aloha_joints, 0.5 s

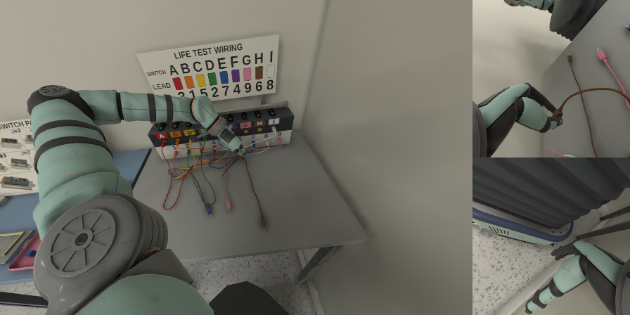R joints -16 13 -16 54 35 -23 -63, 57 -299 383, -21 -43 -88, 50 72 -47, 81, tips 13 -10 103, 18 89 104, 3 90 105. L joints 105 106 -111 112 -49 53 58, 438 343 968, 41 -5 -91, 11 99 0, 2, tips 13 -29 104, 13 -50 106, 5 -38 54. Torso joints 217. Base. Head 41 37. Camera 138 58 1345, 51 52 -69, 65 -76 -10
[1.836, 1.847, -1.945, 1.960, -0.857, 0.920, 1.014, 0.02, 0.013, -0.029, 0.104, 0.013, -0.050, 0.106, 0.005, -0.038, 0.054, -0.279, 0.231, -0.279, 0.936, 0.614, -0.395, -1.099, 1.00, 0.013, -0.010, 0.103, 0.018, 0.089, 0.104, 0.003, 0.090, 0.105, 0.217, 0.000, 0.000, 0.000, 0.712, 0.640]

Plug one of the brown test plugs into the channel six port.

[1.834, 1.861, -1.936, 1.956, -0.984, 0.677, 1.491, 0.01, 0.014, -0.036, 0.102, 0.014, -0.043, 0.103, 0.005, -0.038, 0.054, -0.278, 0.231, -0.279, 0.934, 0.614, -0.394, -1.099, 1.00, 0.013, -0.010, 0.103, 0.018, 0.089, 0.104, 0.003, 0.090, 0.105, 0.217, 0.000, 0.000, 0.000, 0.711, 0.640]
